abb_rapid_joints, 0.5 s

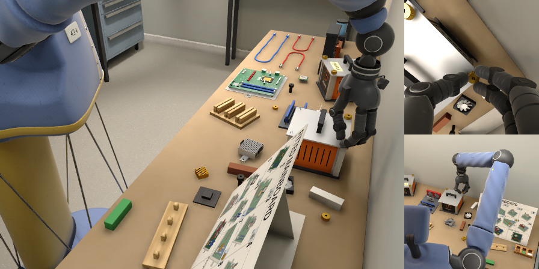R joints 122 26 -140 90 -55 28 -138, 872 -250 138, 0 0 -100, 31 -95 0, 8, tips 0 -16 176, 15 14 177, -15 13 177. Torso joints 648. Base. Camera 463 -979 662, 4 82 -57, 100 -4 1
MoveAbsJ [122.1,25.6,-140.1,89.9,-54.8,28.3,-137.7], vmax, fine, tool0;
g_MoveTo 7.7;
Set_thumb [0.0,-16.3,176.0];
Set_index [15.2,14.5,177.5];
Set_middle [-15.2,13.4,177.1];
Set_torso [648.2];
Set_base [0.0,0.0,0.0];

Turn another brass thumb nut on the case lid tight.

MoveAbsJ [117.2,29.2,-130.2,88.2,-64.4,23.8,-83.5], vmax, fine, tool0;
g_MoveTo 0.0;
Set_thumb [0.0,-7.5,172.5];
Set_index [15.2,7.1,175.1];
Set_middle [-15.2,7.9,175.0];
Set_base [-0.1,0.0,0.0];
